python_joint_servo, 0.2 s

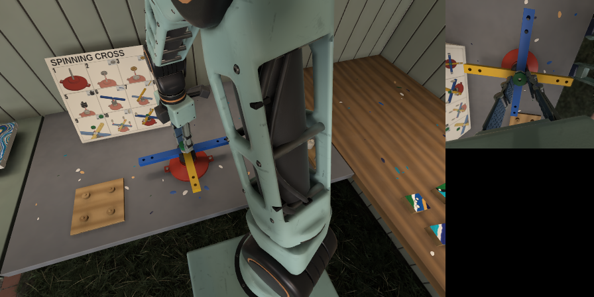R joints -31 16 -16 119 6 45 77, 414 118 127, 0 0 -100, -91 -42 0, 32. Torso joints 370. Base. Camera -10 115 647, 57 -16 -81, -28 -96 0
arm.servo_j([-0.536, 0.285, -0.272, 2.085, 0.108, 0.784, 1.336])
arm.gripper.move(0.032)
torso.move(0.370)
base.move(0.000, 0.000, 0.000)

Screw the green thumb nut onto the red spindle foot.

arm.servo_j([-0.607, 0.294, -0.356, 2.085, 0.144, 0.784, 1.762])
arm.gripper.move(0.023)
